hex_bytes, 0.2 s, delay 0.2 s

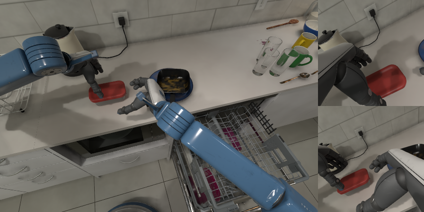R -123 507 387, -79 57 22, 28 2 96, 118, tips 22 -3 177, 34 136 178, 9 136 178, -14 57 94, -31 55 84. L -262 503 471, 19 98 4, 25 -1 -97, 126, tips 21 7 177, 30 -140 178, 6 -140 178, -18 -141 173, -40 -141 149. Camera 1533, 0 83 56, 100 0 0

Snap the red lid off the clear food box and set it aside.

8017FD7FD8008008002238008008008008008008008008008008008008008008008018057FD800800800135800800800800800800800800800800800800800800800
